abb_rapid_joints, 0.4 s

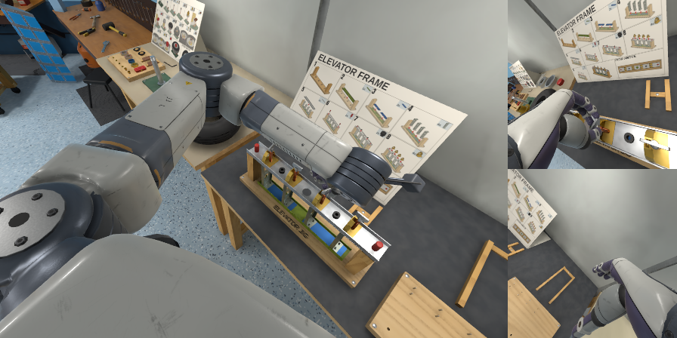R joints 117 89 -67 107 -86 102 -161, 392 -472 556, 0 0 -100, 100 0 0, 96, tips 15 -12 123, 21 106 124, 4 106 125, -13 107 122, -28 104 102. L joints 84 23 -98 119 49 -104 121, 471 54 228, 0 0 -100, -90 -45 0, 11, tips 15 -35 124, 24 -63 125, 6 -59 125, -10 -40 66, -21 -39 59. Torso joints 856. Base. Camera 113 40 700, 51 34 -79, 56 -83 0
T_ROB_R: MoveAbsJ [117.0,89.1,-67.1,107.2,-86.3,102.4,-161.5], vmax, fine, tool0;
T_ROB_R: g_MoveTo 96.0;
T_ROB_R: Set_thumb [15.0,-12.0,123.1];
T_ROB_R: Set_index [21.1,105.7,124.2];
T_ROB_R: Set_middle [4.0,106.3,125.3];
T_ROB_R: Set_ring [-12.5,106.7,121.6];
T_ROB_R: Set_little [-28.1,104.4,102.2];
T_ROB_L: MoveAbsJ [84.1,23.1,-97.8,119.2,48.8,-104.1,121.3], vmax, fine, tool0;
T_ROB_L: g_MoveTo 11.4;
T_ROB_L: Set_thumb [14.9,-34.5,124.2];
T_ROB_L: Set_index [23.9,-63.3,125.1];
T_ROB_L: Set_middle [6.5,-58.6,125.0];
T_ROB_L: Set_ring [-10.0,-39.7,66.0];
T_ROB_L: Set_little [-21.3,-38.8,59.3];
Set_torso [856.0];
Set_base [0.0,0.0,0.0];

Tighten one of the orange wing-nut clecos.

T_ROB_R: MoveAbsJ [117.0,89.1,-67.2,107.3,-86.3,102.3,-161.5], vmax, fine, tool0;
T_ROB_L: MoveAbsJ [88.7,38.6,-103.0,125.2,45.1,-66.7,76.5], vmax, fine, tool0;
T_ROB_L: g_MoveTo 0.0;
T_ROB_L: Set_thumb [19.3,-65.7,109.4];
T_ROB_L: Set_index [21.1,-46.8,119.3];
T_ROB_L: Set_middle [5.5,-43.8,117.0];
T_ROB_L: Set_ring [-10.0,-39.7,63.0];
T_ROB_L: Set_little [-20.3,-38.8,56.3];
Set_base [0.0,0.1,0.0];
